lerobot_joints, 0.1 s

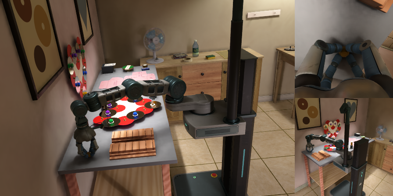R joints 1 -26 70 32 0 78 -39, 720 234 17, 0 0 -100, 43 90 0, 21, tips 0 -19 157, 19 0 157, 0 21 157, -20 0 157. Torso joints 584. Base. Camera 390 1329 793, -1 -91 -41, -100 5 -9
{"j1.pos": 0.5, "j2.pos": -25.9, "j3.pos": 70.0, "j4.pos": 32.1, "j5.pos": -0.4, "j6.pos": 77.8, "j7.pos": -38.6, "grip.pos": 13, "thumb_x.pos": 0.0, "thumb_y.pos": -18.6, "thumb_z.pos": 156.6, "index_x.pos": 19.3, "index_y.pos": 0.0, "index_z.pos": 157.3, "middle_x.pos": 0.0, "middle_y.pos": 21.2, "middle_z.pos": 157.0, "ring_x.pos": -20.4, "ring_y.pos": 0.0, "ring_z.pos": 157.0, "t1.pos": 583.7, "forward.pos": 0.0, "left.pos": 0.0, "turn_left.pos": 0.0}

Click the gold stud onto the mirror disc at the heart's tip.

{"j1.pos": 0.4, "j2.pos": -25.8, "j3.pos": 69.8, "j4.pos": 32.0, "j5.pos": -0.4, "j6.pos": 78.0, "j7.pos": -38.6, "grip.pos": 4, "thumb_x.pos": 0.0, "thumb_y.pos": -9.7, "thumb_z.pos": 152.4, "index_x.pos": 3.7, "index_y.pos": 0.0, "index_z.pos": 149.4, "middle_x.pos": 0.0, "middle_y.pos": 6.4, "middle_z.pos": 149.8, "ring_x.pos": -5.5, "ring_y.pos": 0.0, "ring_z.pos": 149.8, "t1.pos": 583.8, "forward.pos": 0.2, "left.pos": 0.0, "turn_left.pos": 0.0}
